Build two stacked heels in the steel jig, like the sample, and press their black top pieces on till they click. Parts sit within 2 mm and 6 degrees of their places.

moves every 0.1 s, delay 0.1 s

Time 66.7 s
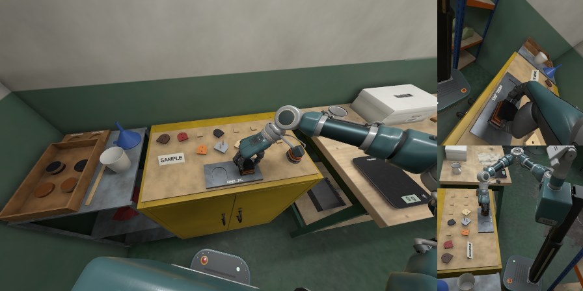C551 R523622322501600498402501481038t515520624i524573625m506573625r490543556l478542551e603555276 E512551

hold
R499501499
hold
hold
hold
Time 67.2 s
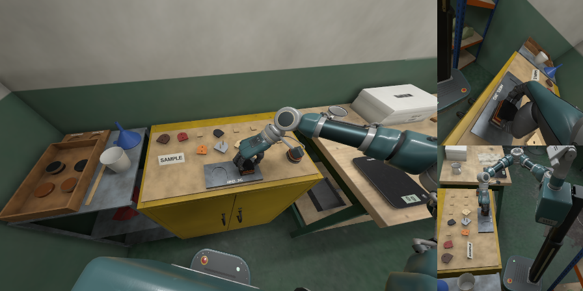C551 R523623322501600498402501480038t515520624i524573625m506573625r490543556l478542551e602556276 E512551

Rt502518496i499491498m500491498
Rt500503500i500498500m500498500
Rt500499500i500501500m500501500
Rt500499500i500502500m500501500
Rt500499500i500502500m500502500
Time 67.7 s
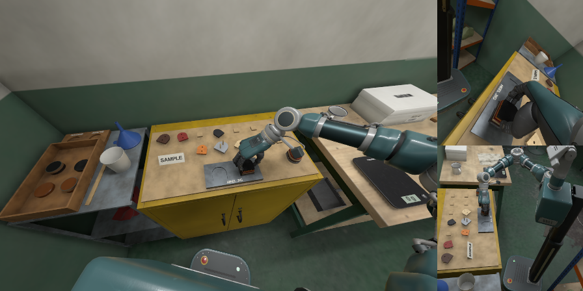C551 R523623322501600498402501480042t515518625i524574626m506575625r490543556l478542551e602556276 E512551

Rt500498500i500502500m500502500
Rt500494500i500505500m500506500r500498502l500499502
Rt500495500r500499504l500499503
Rt500497500i500503500m500503500r500498507l501497504
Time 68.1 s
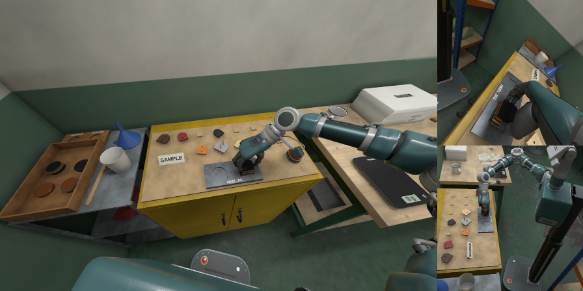C551 R523623322501600498402501480051t514514625i524579626m506580625r490542558l478541552e602556276 E512551

Rl501499505
R498498500r500500504
R498494500r500500502l500499503
R498491501t501506500i500495500m500495500r500499503l500500503
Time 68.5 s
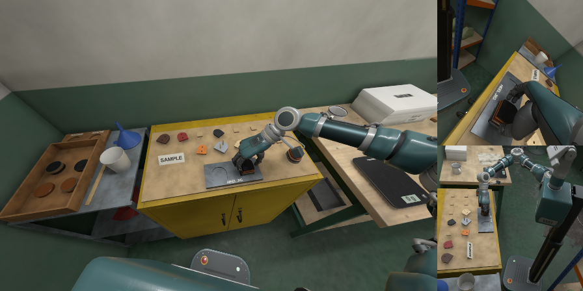C551 R523622322501600498402501481052t514513625i524580626m506581625r490541564l479539557e602556276 E512551

R498490504t501511500i500490500m500490500
R498492506t500512500i500488500m500488500
R498494504t500511500i500487500m500488500
Rt500509500i500494500m500494500
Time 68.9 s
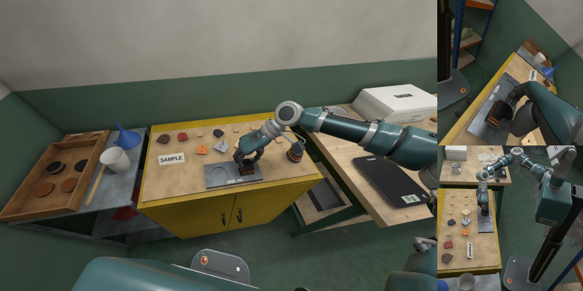C551 R523619324501600498402501480032t515523625i524570626m506570626r490540566l479539559e602555277 E512551

R499500499t500504500i500495500m500494500
Rt500500499m500499499
R499502499t501508497i499494498m500495498r500500499l500500499
R499503499t500501500i500498500m500499500r500501500l501500500
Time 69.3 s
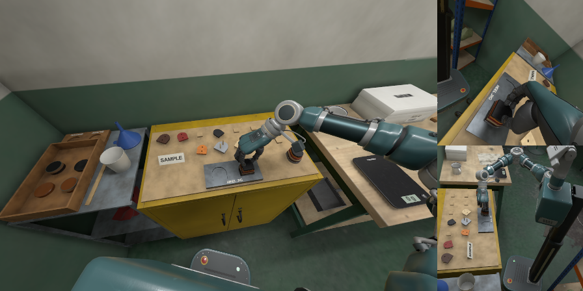C551 R523619324501600498402501480020t515529624i524563626m506564625r490540566l479539559e602555277 E512551

R499504499t500508498i499496499m500496499r500500499l500500499
R499504499t501513496i499494498m500494498r500500497l500500497
R498505500t500499501i500502500m500501501r500500501l500500501e499500502
R499506500
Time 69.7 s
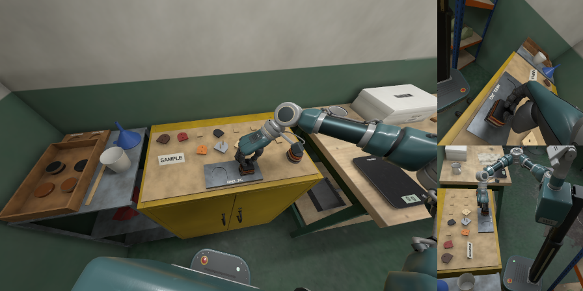C551 R523621324501600498402501480002t516540621i523557623m506559623r490540564l478539557e601555277 E512551

R499507500i501508502r500500502l500500502
R499510499t499492502i501508502
R499513499t499490502i501508502m501505502
R500514499t498489503i502509503m501506503
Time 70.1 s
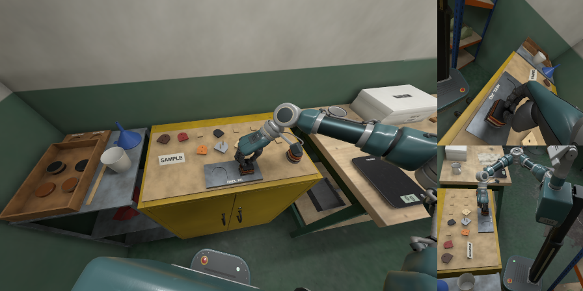C551 R523622325501600499402501481006t516538623i523559624m506559624r490540566l478539559e601556278 E512551

R500514499t498487503i502510503m501507503
Rt498486503i502511503m501508503
Rt497485503i502512503
Rt497483503m500509503
R500512499t496482504i502514504
R500508499t496481504i502515504m500510504
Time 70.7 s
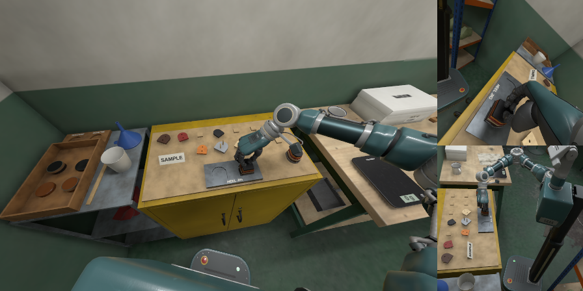C551 R523622326501600499402500481008t516537623i523558624m506560624r490540566l478539559e601556279 E512551

R500502499t496481504i502515504
R499496499t497483502i502514503
R496491501500501500500i501514501m500509501
R491489505500505500500t501499498i499514499m500513500
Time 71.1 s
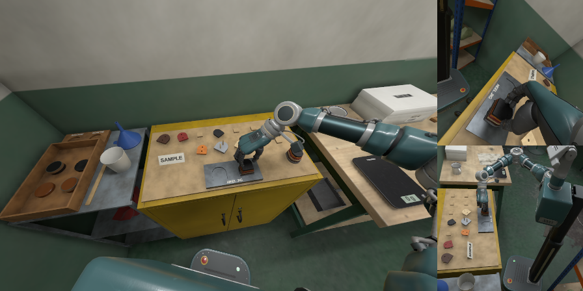C551 R523620325501600498402501481037t513518626i525572628m506569627r490540566l478539559e601555277 E512551

R485489512501511500500t502498498i499507498m500510498e494490506
R478493522501518500500t502493498i499507498m500510498e488490513
R471495530501523500500t501487500i499508499m500511499e483491518
R465497537501527500500t501487500i500509500m500511500e476487523
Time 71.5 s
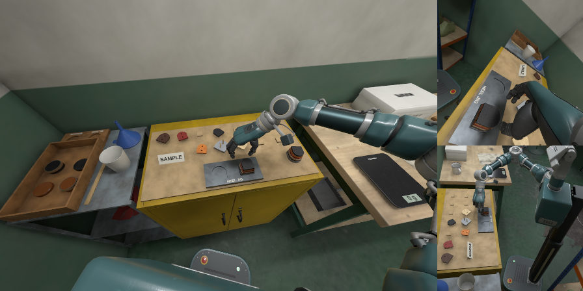C551 R515616334501600499400501504057t515511624i524584626m506583625r490540566l478539559e597551282 E512551

R464501537501528500500i500506500e472486524
R468501534501525501500e473486521
R473501528501521501500
R480504521501516500500
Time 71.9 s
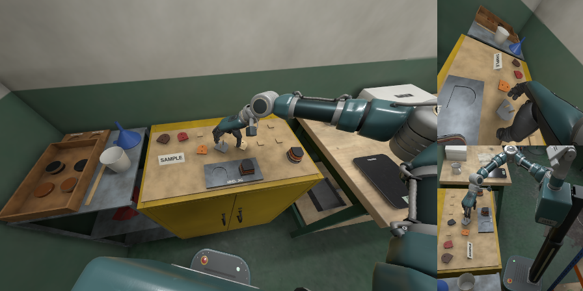C551 R503616346500600498406501535072t515503625i524590626m506591626r490540566l478539559e588546289 E512551

R486508514501511500500
R492509508501506500500
R495508503501503500500
R497505501
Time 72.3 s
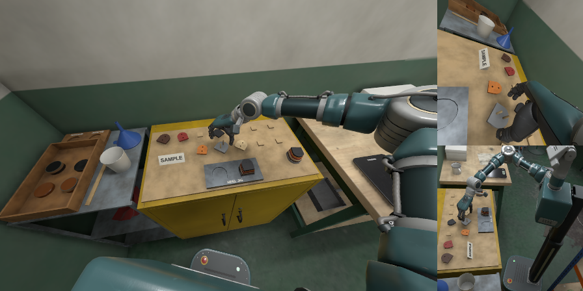C551 R498619352500600499412500548073t515503625i524590626m506591626r490540566l478539559e581543294 E512551

R498502499500501500500
hold
hold
R499506499t500501500i500501500
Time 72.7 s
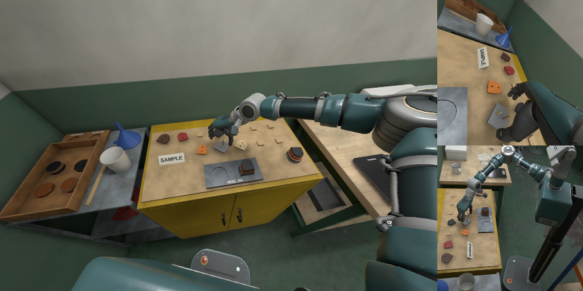C551 R498620352500600499413500549073t515503625i524590626m506591626r490540566l478539559e580544295 E512551

R499512499t500507500i500498500m500497499r500500499
R499519498t500502500i500499500m500498500r499500500
R499521499t500504500i500498500m500498500
R499521499t500512500i499493500m500493500r500500498l501500498e497511503
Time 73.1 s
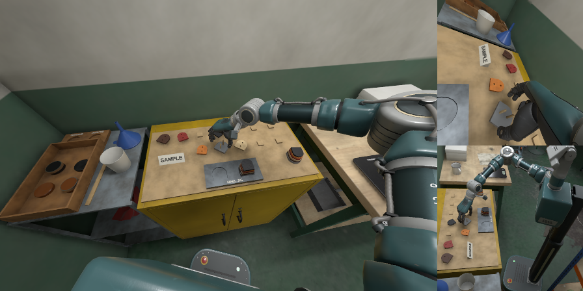C551 R498627352500600499413500549067t515507625i524589626m506589625r490540566l478539559e580548295 E512551

R499517499t500501500i500501500m500499500r500500501l501500500e498509502
R499512499t500497500i500499500e499507501
R499507499t499500500i500499500m500498500e499506501
R498504499t500508500i500491500m500490500e499505501
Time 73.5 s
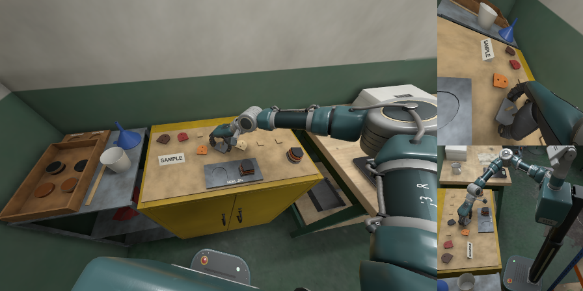C551 R498632352500600499413500549064t515509625i524588626m506587625r490540566l479539559e579550296 E512551

R498502499t500510500i500489500m500488500e500503500
Rt500504500i500489500m500495500e500502500
Rt501509499i500499500m500496499r500500499l500500499
Rt502522496i499496499m500492497r500500497l500500497
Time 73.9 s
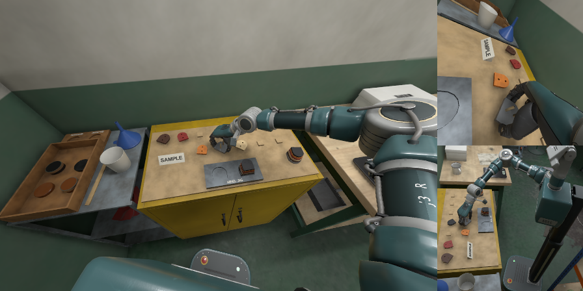C551 R498633352500600499413500549054t515511625i524580626m506580626r490540566l479539559e579550296 E512551

Rt503532493i499491498m499488496
Rt502529494r500500497
Rt501529493i499484498m499483496r500500497l501501498
R499497499l501501498
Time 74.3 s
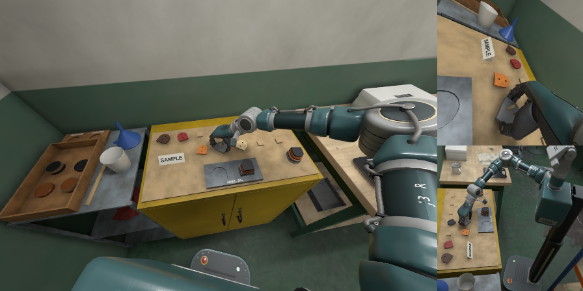C551 R498633352500600499413500549052t516515624i524582625m506582625r490540563l479540556e579551296 E512551

R499492499i499485498r500500497l501501498
R499485498m500483496r500500497l500500498
R498481497
R498476494500498500500r500501497l500500498
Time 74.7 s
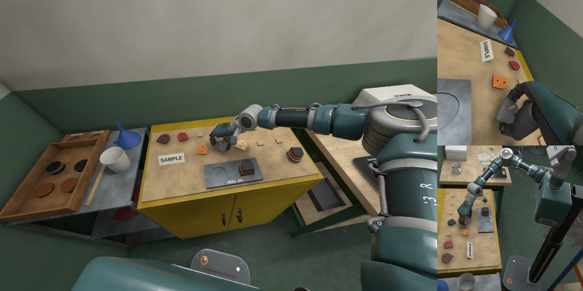C551 R498629352500600499413500549051t515515624i524581625m506581625r490540560l479540554e579549296 E512551

R499470489500493500500e509489493
R498471480500487500500
R497477469500481500500r500501499l500501498
R497488458500476500500
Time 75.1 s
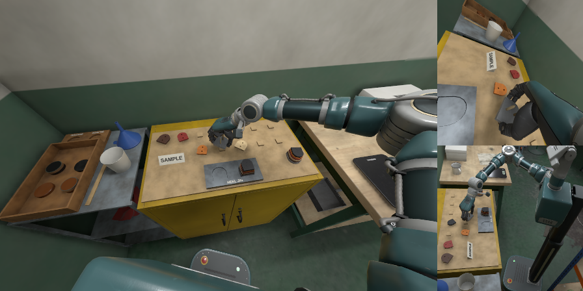C551 R498617344500600499406500534051t515515624i524581625m506581625r490541557l478541552e584545292 E512551

R497495452500472500500e514512491
R497500453499472500500r500501499e511512493
R497504458499475500500e505512497
R497510466499480500500
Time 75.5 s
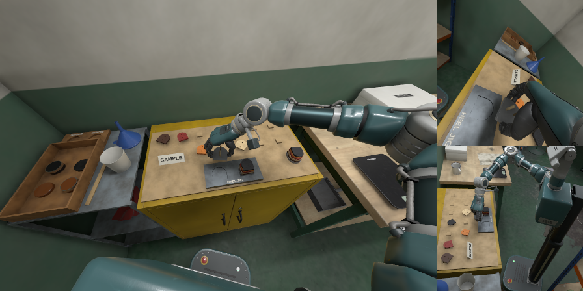C551 R497616326500600499400500496051t515515624i524581625m506581625r490542556l478541551e589549289 E512551

R498517474499485500500r499501499
R498524483499490500500
R499529490500494500500
R498524495500497500500
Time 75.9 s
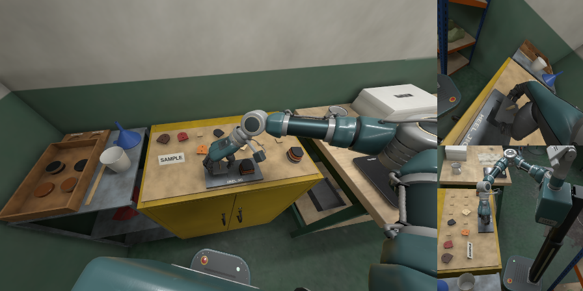C551 R497623319499600499402499481051t515515624i524581625m506581625r490543556l478542551e589554289 E512551

R499512497
hold
hold
hold
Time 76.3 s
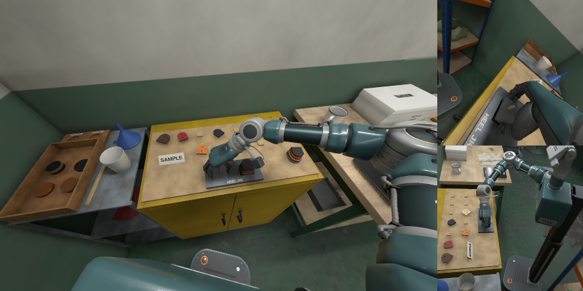C551 R497628318499600499402499479051t515515624i524581625m506581625r490543556l478542551e589558290 E512551

R498501500
R498502500
R499504499500500499500e499498501
R499504499
R499504499
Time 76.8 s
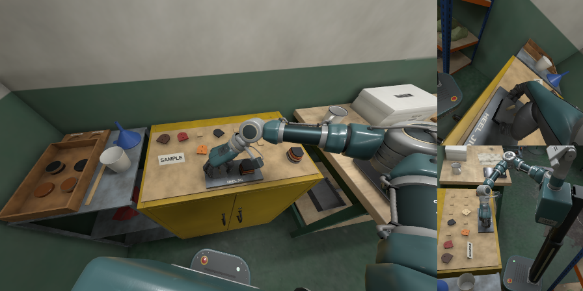C551 R497629318500600498402499479051t515515624i524581625m506581625r490543556l478542551e589558290 E512551

R499504499
R499503500t500515498i499493500m500491499
R499502500t499500500i500499500m500499500
Rt500499500i500501500m500501500
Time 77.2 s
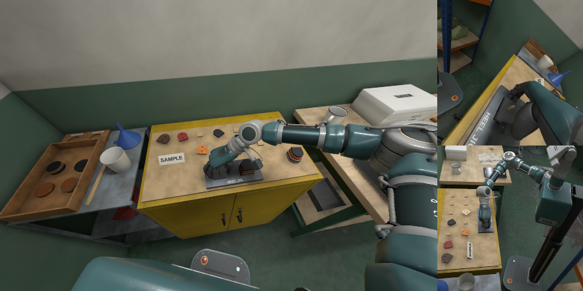C551 R497631318500600498402500479052t515514624i524581625m506581625r490543556l478542551e588558290 E512551

Rt500499500i500502500m500501500
R499500499t500499500i500502500m500502500
Rt500498500i500503500m500503500
Rt500492500i500506500m500507500r500500503l500499503
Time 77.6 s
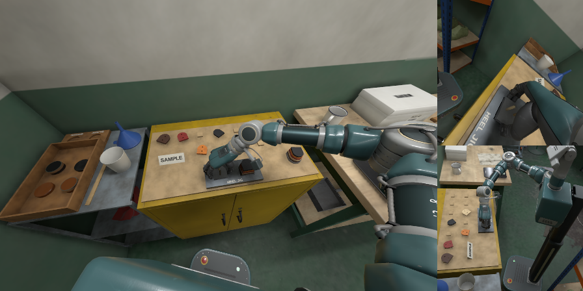C551 R497631318500600499402500479057t515512624i524584626m507584625r490543556l478542551e588559290 E512551

Rt500494500i500504500m500505500r500499503
Rt500496500i500501500m500501500r500498507l501498506
R499495499r500499504l501499503
R499486499t500501500
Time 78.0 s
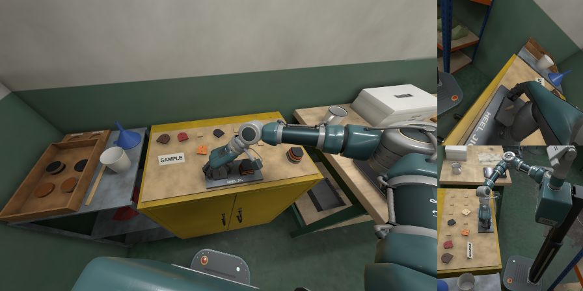C551 R497631318500600498402500479067t515506624i524587626m507588625r490541561l478540555e588558290 E512551

R498476499r500500502l500500502
R498468499
R499468499r500500502e502482498
R499474499r500500502l501500502
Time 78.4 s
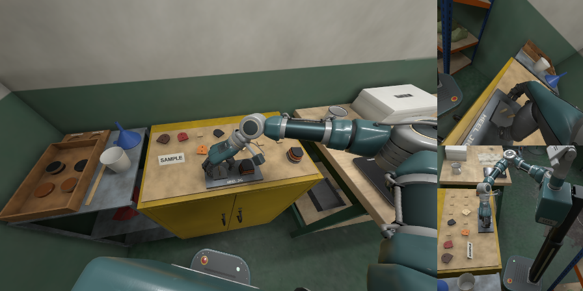C551 R497621318500600499402500479065t515507624i524587626m507587625r490541563l478539557e589553289 E512551

R499483499
R498489499
R499493500r500499501l500500501
hold
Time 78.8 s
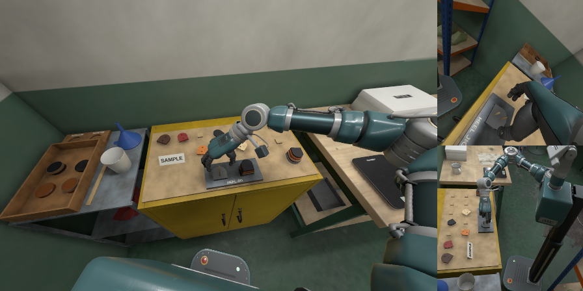C551 R497615318500600499402500479065t515507624i524587626m507587625r490541565l479539559e590550289 E512551

hold
hold
B500499503
B499497510
B498494522
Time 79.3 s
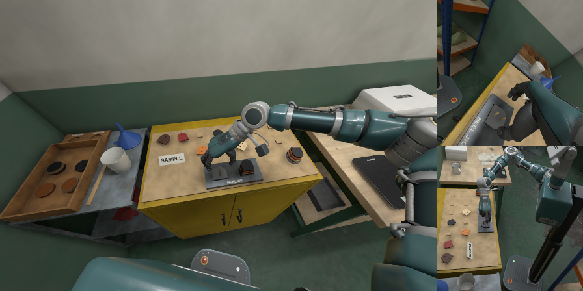C551 R497615318500600499402500479065t515507624i524587626m507587625r490540566l478539560e590550289 E512551

B497491534
B497488546
B497485555
B496483564
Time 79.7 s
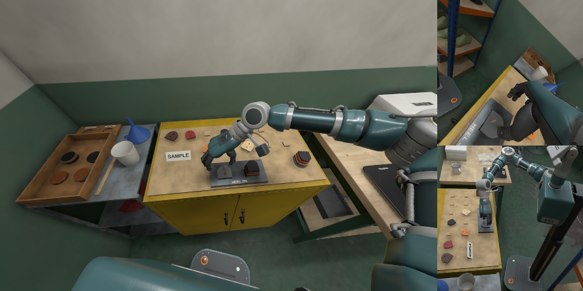C551 R497615318500600499402500479065t515507624i524587626m507587626r490540566l478539560e589551291 E512551

B496481571
B495480576
B495479580
B495479582
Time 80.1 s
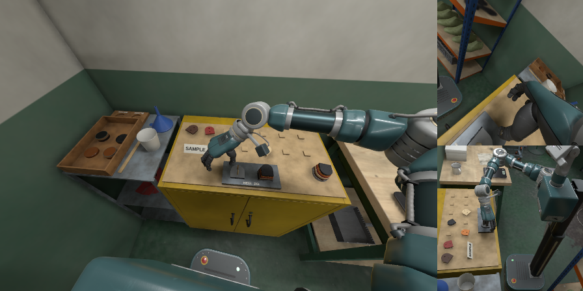C551 R497615318500600498402500479065t515507624i524587626m507587625r490540566l478539560e589551291 E512551

B496478582
B496478580
B495479576
B495481571
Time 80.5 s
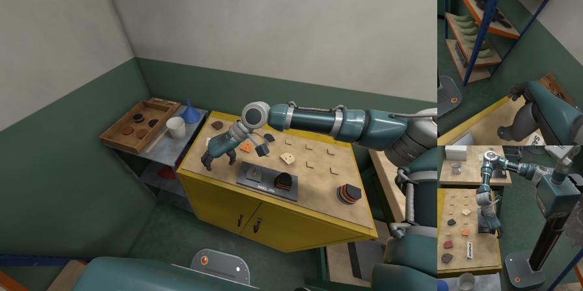C551 R497615318500600498402500479065t515507624i524587626m507587626r490540566l478539560e590550289 E512551

B496483565
B497486557
B497488547
B497491536
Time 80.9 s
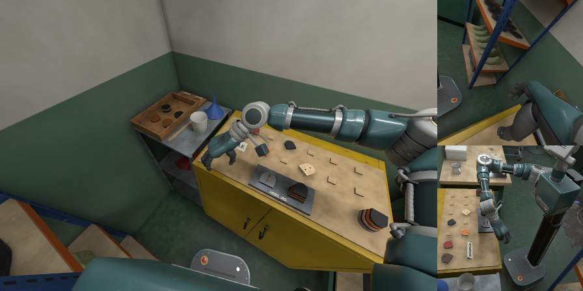C551 R497615318500600499402500479065t515507624i524587626m507587625r490540566l478539560e590550289 E512551

B498493525
B499497513
hold
hold
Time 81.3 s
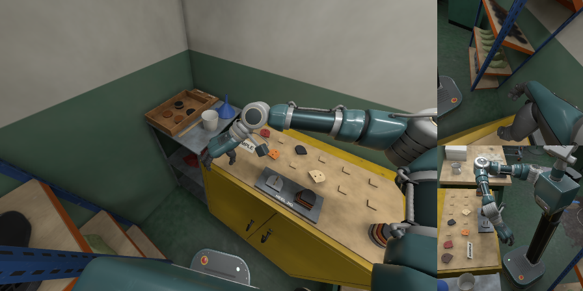C551 R497615318500600499402500479065t515507624i524587626m507587625r490540566l478539560e590550289 E512551

hold
hold
hold
E490500
E465500
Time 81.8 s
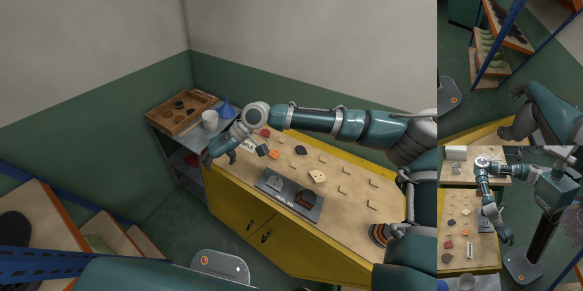C551 R497615318500600499402500479065t515507624i524587626m507587625r490540566l478539560e590550289 E512551

E431500
E400500
E383500
E385500
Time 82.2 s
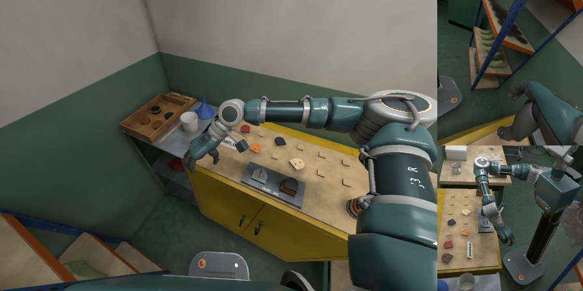C551 R478615316500600499409500459065t515507624i524587626m507587626r490540566l478539560e575550308 E499551

E407500
E442500
hold
hold
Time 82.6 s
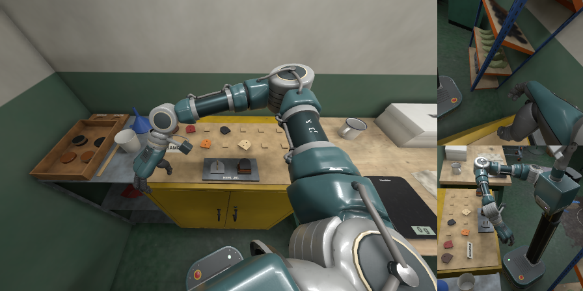C551 R443615300501600499435500424065t515507624i524587626m507587625r490540566l478539560e534550334 E474551

hold
hold
hold
hold
R499500503500505500500t500498500i500502500m500502500
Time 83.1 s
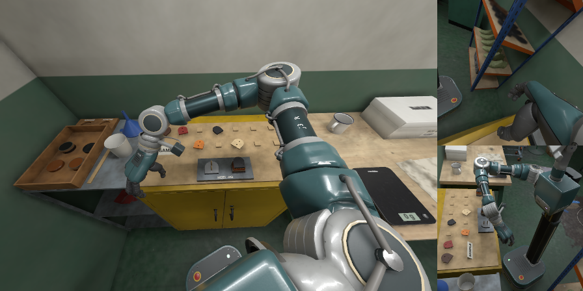C551 R442615299501600499437500423065t515507624i524587626m507587625r490540566l478539560e532550335 E473551

R498500509500510500500
R497500516501517500500
R496500522501524500500
R495500527500529500500e512486498
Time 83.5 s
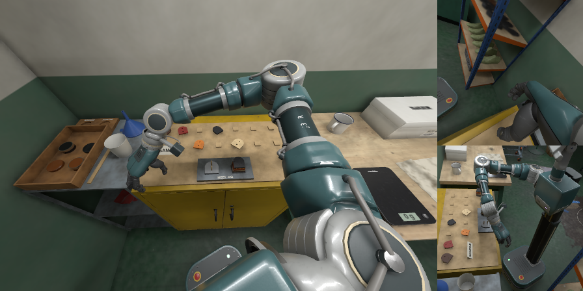C551 R441615306501600499421500439069t515505625i524589626m507589625r490540566l478539560e536548334 E473551

R495500530500532500500e509480497
R494500531501533500500
R494500530501533500500
R494500530501533500500
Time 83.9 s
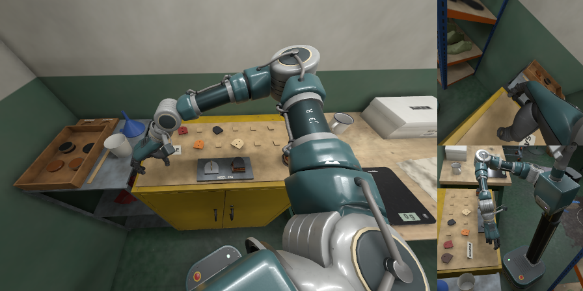C551 R439615317501600499403501476069t515505624i524589626m507589625r490540566l478539560e538542333 E473551

R494500531501533500500
R494500531501534500500e490485497
R494500531500534500500e490493499
R494500530500534500500e488499500
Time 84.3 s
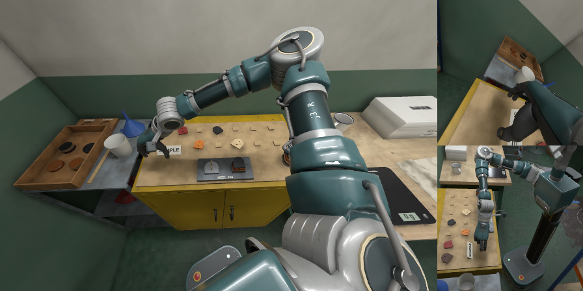C551 R436616332501600499404501528069t515505624i524589626m507589625r490540566l478539560e535534332 E473551

R494501531501534500500e486503501
R494501531501534500500e483504501
R494500531501534500500e480505501
R494500531500533500500e477505500
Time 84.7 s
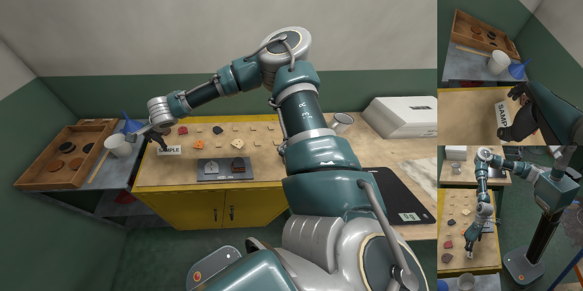C551 R434616344501600499424501565069t515505624i524589626m507589625r490540566l478539560e530534332 E473551

R494500531500533500500e474504499
R494500531501534500500e471505498
R494500530501534500500e469506497
R494500530501533500500e467508496
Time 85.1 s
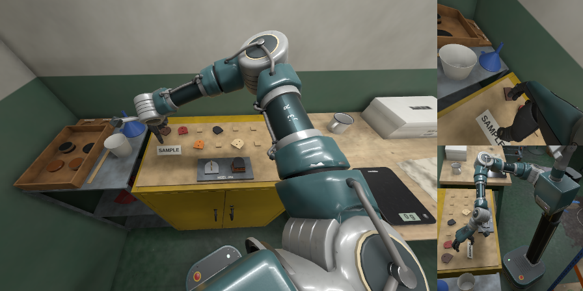C551 R432616358501600499463501593069t515505624i524589626m507589625r490540566l478539560e520536332 E473551

R495500531500533500500e466511495
R495501531500533499500e463513492
R495501530501532499500
R495501526501529500500
